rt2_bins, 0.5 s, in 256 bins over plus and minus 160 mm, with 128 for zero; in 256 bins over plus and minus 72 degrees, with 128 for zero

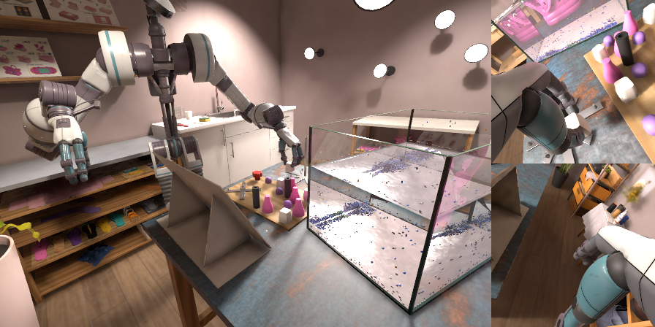R 447 -362 252, 0 0 -100, 100 0 0, 119, tips 21 -14 152, 30 130 154, 6 130 155. L 445 447 87, 0 -1 -100, -97 -26 0, 25, tips 22 -36 153, 29 -82 154, 5 -81 154. Camera 1262 -199 470, -84 42 -34, 47 88 -7

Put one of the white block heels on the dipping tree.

0 128 128 128 128 128 128 0 128 128 128 128 128 128 128 128 128 127 133 120 128 128 129 232 126 134 131 128 124 130 128 126 129
